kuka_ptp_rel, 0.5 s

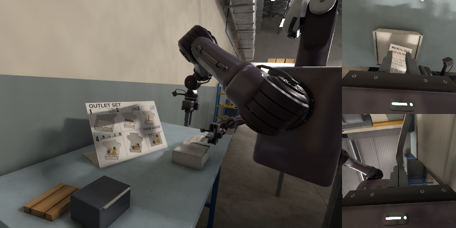R joints 65 66 -92 98 -17 69 -42, 419 -119 130, -23 97 -1, 0 -1 -100, 0. L joints 123 -7 -117 71 -72 39 6, 514 -65 190, 2 1 -100, 34 -94 0, 30. Torso joints 739. Base. Camera -32 621 391, 69 -70 -18, -70 -71 8

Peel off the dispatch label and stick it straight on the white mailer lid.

R: PTP_REL {A1 4.80, A2 -7.15, A3 -5.07, A4 -9.77, A5 -3.61, A6 7.74, A7 -4.63}
L: PTP_REL {A1 0.12, A2 0.02, A3 0.22, A4 0.29, A5 -0.07, A6 -0.14, A7 0.26}
